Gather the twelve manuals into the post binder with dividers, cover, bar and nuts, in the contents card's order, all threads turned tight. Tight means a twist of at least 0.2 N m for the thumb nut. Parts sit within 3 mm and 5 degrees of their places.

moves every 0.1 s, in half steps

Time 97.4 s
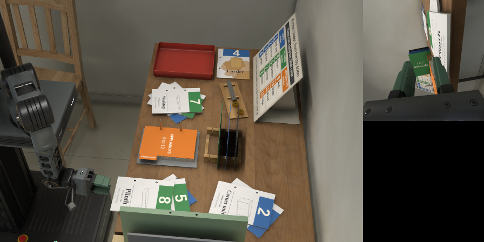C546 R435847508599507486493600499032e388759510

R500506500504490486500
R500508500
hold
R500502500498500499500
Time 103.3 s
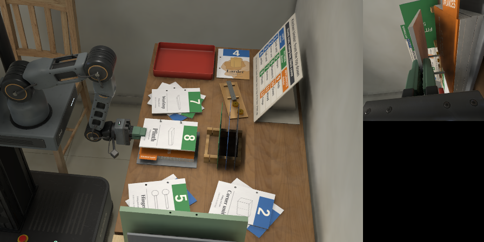C546 R464844567600499491501600499004e430761571

R500524500501500506500
R500530500501500506500
R500528500500500507512
R500512500
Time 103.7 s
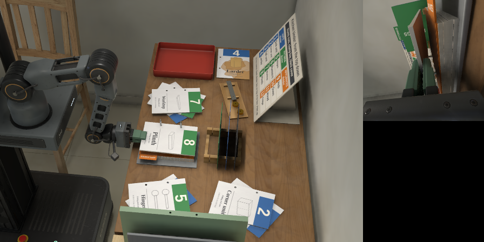C546 R464849567599504491496600500004e431764571

R500498500
hold
hold
R493500500
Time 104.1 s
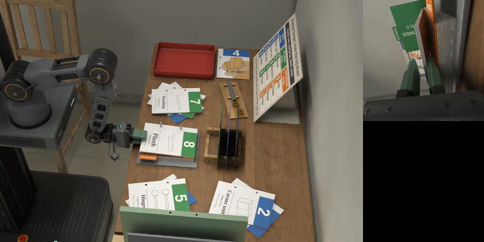C546 R464849567599505491495600500016e431764571

R486500500
R475500503
R469498504
R472500503
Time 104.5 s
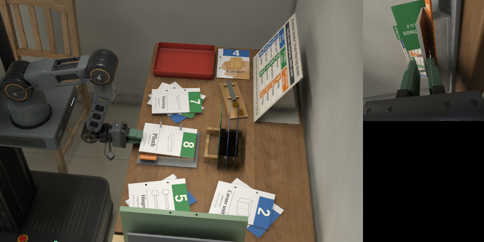C546 R459849568599505491495600500016e431765571

R482498502500500500503
R492490505
R498478511501500498512
R503460521506496499500
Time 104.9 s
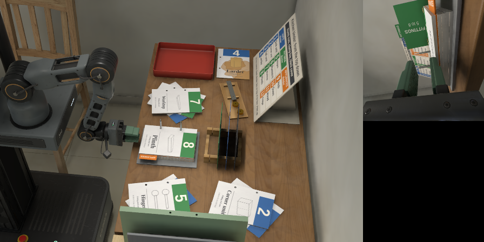C546 R457847569599504491495600500028e431763573

R509446534512490503511
R518444550533486512500
R528454563551482524512
R539472573560484532500
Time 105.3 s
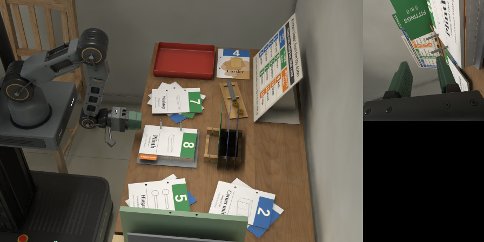C546 R461836579599514502486597522048e423745578

R547488578562488537514
R555496585560492543500
R555498588557496549517
R557500589553502554500
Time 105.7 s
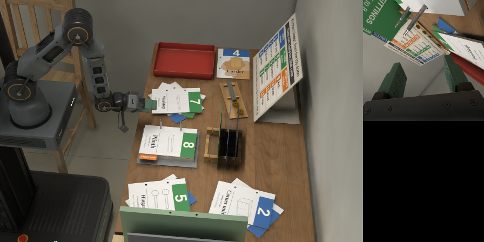C546 R472835597590538520457570558070e412732585

R560500591550508556519
R564500593541518558500
R568502594535526561510
R578512579526536560500
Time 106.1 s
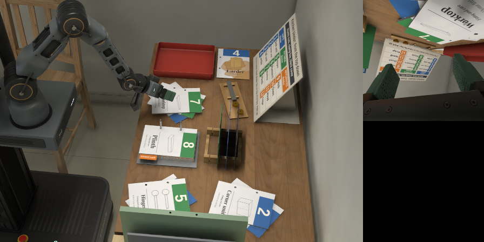C546 R485835617571565527446526580094e408729592

R582520560519544555500
R562520537510538540500
R540516516505526522500
R530512505501522513500
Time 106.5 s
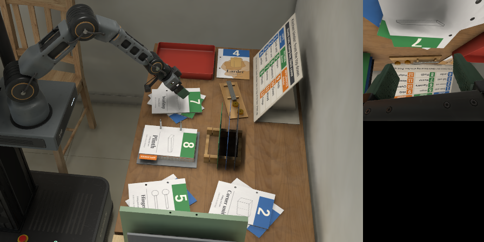C546 R499838626555582517464504593094e414738597

R530512505500522512500
R529512507500520512500
R532514506502522511500
R543518511502528511500
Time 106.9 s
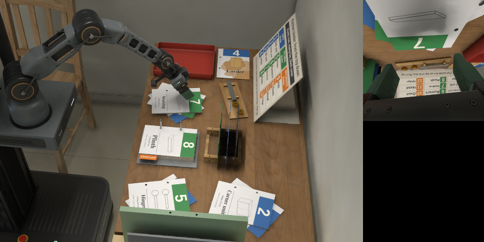C546 R506841627550586509480501598094e418745600

R547518512501528510500
R537514509500518504500
R523508505500508500500
hold
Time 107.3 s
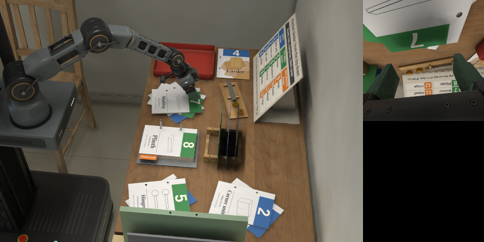C546 R514844629547588502494500600094e423755602

hold
hold
hold
R507504500
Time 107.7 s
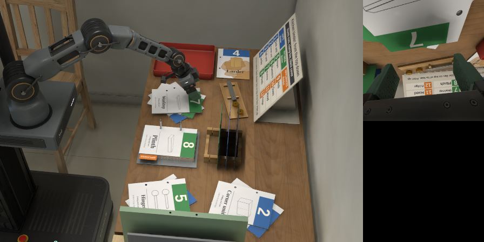C546 R514844629547588502494500600094e423755602

R516510501
R531520501500502500500
R543528504
R550536504
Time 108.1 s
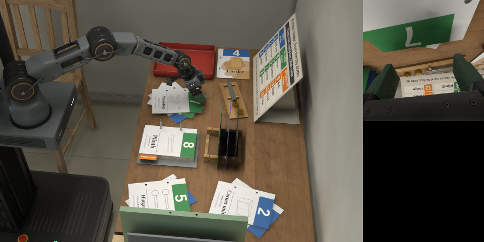C546 R521849630547588502495500600094e426764603

R548540503
R529538500
R506530499501502498500
R485516497
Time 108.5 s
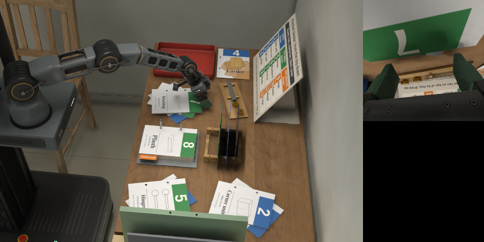C546 R526856630547588502496500600094e429778603

R469506497500504500500
R453500491500510500500
R441500488500514500500
R435500487500516500500
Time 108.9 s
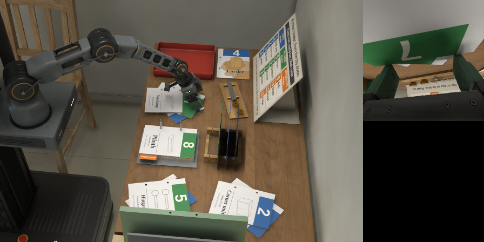C546 R515857628547588498503500600094e427766604

R438500489500514500500
R451500495501510503500
R468500501
R486492503
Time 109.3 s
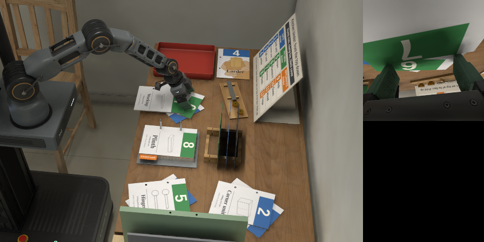C546 R506856627547588496509500600094e423758605

R496482502500498500494
R486470503504492498500
R470460507509484497482
R446456510516470489500
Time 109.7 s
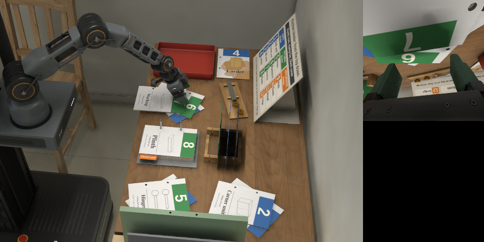C546 R502849628549587504500495600079e420750603

R434460514521462482500
R453476510516472486500
R481492504
hold
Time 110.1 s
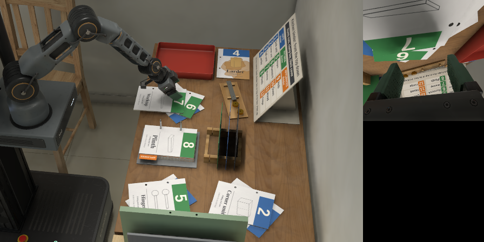C546 R494845630553582520484487598076e415740600

hold
hold
hold
R500500500500500500484
R476498504500490488500
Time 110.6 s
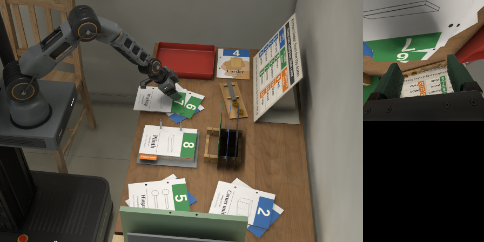C546 R493845630553582521482486598076e415740600

R440494509496478469500e472470506
R414490508487472454500
R402492504470472440500
R406500499455476440469
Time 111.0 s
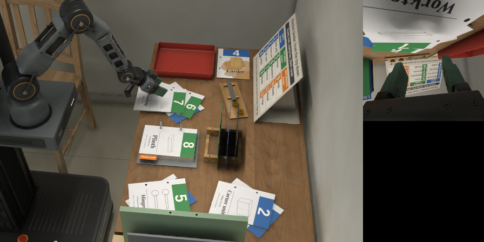C546 R476843632573564524462508592056e409734603

R421494504448480448500
R427498503440482452481
R434498503437486457500
R441496503436488459500
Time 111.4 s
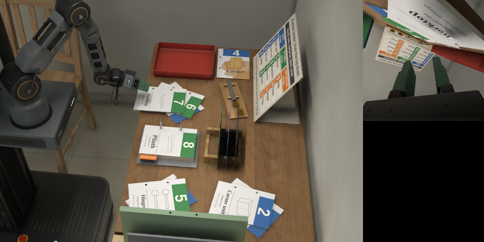C546 R461842632590543510463558573032e403737615

R445496505434490462500
R447498504431492463500
R450506504431496463500
R455512504433498464500
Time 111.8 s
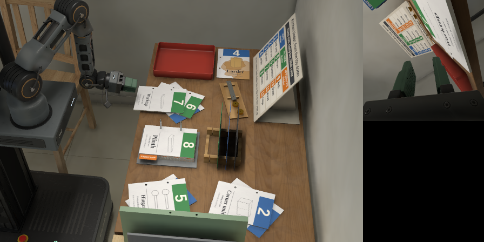C546 R449842633598519499482593532032e399746629

R469520504441502469500
R484526502452508474500
R496528500469508482500
R497526501482504491500
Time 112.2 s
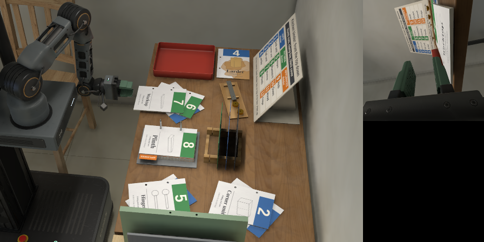C546 R446847633600501491499600502032e397761638

R498516499493502496500
hold
hold
R502502501
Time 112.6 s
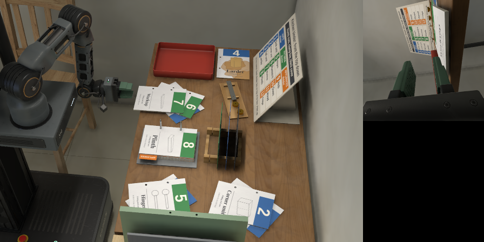C546 R446849633600500490500600500032e397764639

R503510502
R502520504
R502536504
R503546502
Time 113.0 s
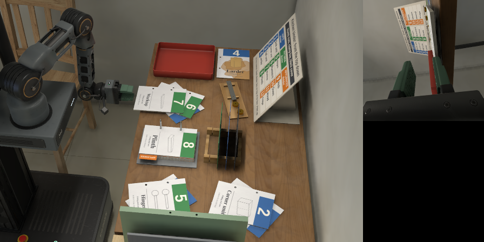C546 R447854633600500490500600500032e398768640

R517538499
R533522497
R534508496
R525502497
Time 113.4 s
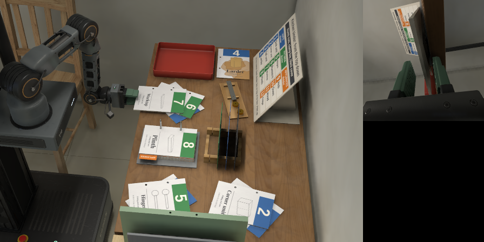C546 R453859633600500490500600500032e402774638

R513500499
hold
hold
R500500500500500500468
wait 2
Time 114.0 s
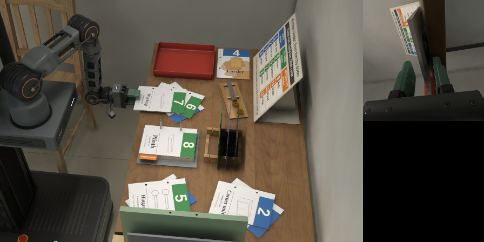C546 R454859633600500490500600500032e404774638

hold
hold
hold
hold
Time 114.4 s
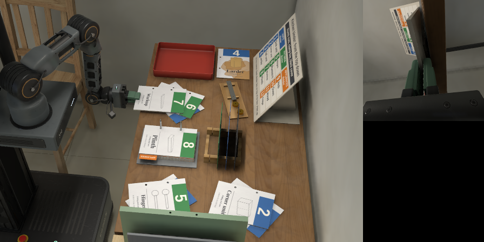C546 R454859633600500490500600500005e404774638

hold
R500498500
R501488498
R504472498
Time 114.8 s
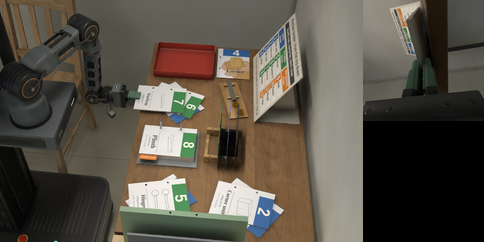C546 R454857633600500491500600500004e404773637

R508448498500500500500
R513426494
R518414471
R521416445
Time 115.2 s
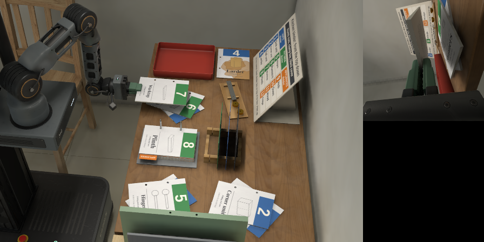C546 R457841629600501491499600500004e404758632

R522442419
R517468399
R516488387
R516496387
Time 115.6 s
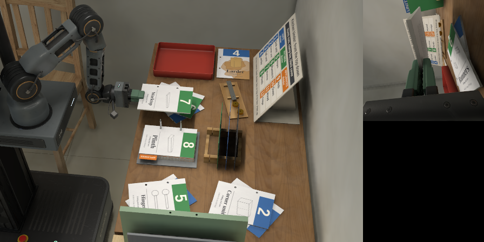C546 R461835607600501491499600500004e413750616

R516498387
R514498386
R513498387
R512502393
